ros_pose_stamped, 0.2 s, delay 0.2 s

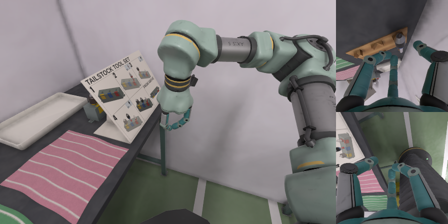R 421 -180 178, 16 0 -99, -99 0 -16, 24, tips 0 -43 146, 7 4 147, -8 4 147. L 517 672 98, 58 -21 -79, 34 94 0, 34, tips 0 60 147, 8 -5 147, -3 4 143. Base. Camera 107 -33 487, 74 -31 -60, -39 -92 0
right_pose: {position: {x: 0.4214, y: -0.1802, z: 0.1780}, orientation: {x: -0.706, y: 0.703, z: -0.060, w: 0.057}}
right_gripper: {position: 0.0240}
right_thumb: {thumb_x: 0.0000, thumb_y: -0.0431, thumb_z: 0.1464}
right_index: {index_x: 0.0073, index_y: 0.0041, index_z: 0.1467}
right_middle: {middle_x: -0.0076, middle_y: 0.0039, middle_z: 0.1470}
left_pose: {position: {x: 0.5169, y: 0.6723, z: 0.0978}, orientation: {x: 0.163, y: 0.932, z: -0.056, w: 0.319}}
left_gripper: {position: 0.0337}
left_thumb: {thumb_x: 0.0000, thumb_y: 0.0602, thumb_z: 0.1470}
left_index: {index_x: 0.0079, index_y: -0.0048, index_z: 0.1469}
left_middle: {middle_x: -0.0034, middle_y: 0.0039, middle_z: 0.1432}
base: {forward: 0.0000, left: 0.0000, turn_left: 0.000}

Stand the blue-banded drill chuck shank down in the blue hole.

right_pose: {position: {x: 0.4149, y: -0.1769, z: 0.1815}, orientation: {x: -0.706, y: 0.703, z: -0.063, w: 0.058}}
right_gripper: {position: 0.0232}
right_thumb: {thumb_x: 0.0000, thumb_y: -0.0430, thumb_z: 0.1472}
right_index: {index_x: 0.0066, index_y: 0.0045, index_z: 0.1462}
right_middle: {middle_x: -0.0067, middle_y: 0.0045, middle_z: 0.1468}
left_pose: {position: {x: 0.5112, y: 0.6752, z: 0.0989}, orientation: {x: 0.163, y: 0.931, z: -0.057, w: 0.323}}
left_gripper: {position: 0.0331}
left_thumb: {thumb_x: 0.0000, thumb_y: 0.0604, thumb_z: 0.1471}
left_index: {index_x: 0.0069, index_y: -0.0044, index_z: 0.1466}
left_middle: {middle_x: -0.0027, middle_y: 0.0039, middle_z: 0.1428}
base: {forward: -0.0492, left: 0.0606, turn_left: -0.118}
